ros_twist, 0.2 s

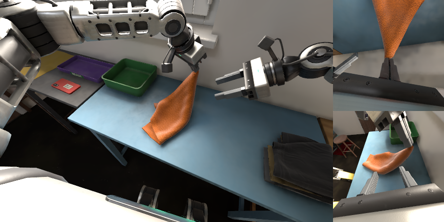R 460 -72 954, 6 80 -60, 100 0 9, 59. L 538 19 967, 44 -35 -83, 63 77 0, 2. Base. Head 14 52. Camera 113 18 1231, 60 15 -78, 25 -97 0

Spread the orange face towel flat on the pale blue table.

right_twist: {linear: {x: 0.050, y: 0.043, z: -0.013}, angular: {x: 0.39, y: -0.03, z: -0.48}}
right_gripper: {position: 0.060}
left_twist: {linear: {x: 0.000, y: 0.000, z: 0.000}, angular: {x: 0.00, y: 0.00, z: 0.00}}
left_gripper: {position: 0.003}
cmd_vel: {linear: {x: 0.000, y: 0.000}, angular: {z: 0.00}}
head: {pan: 0.00, tilt: 0.00}
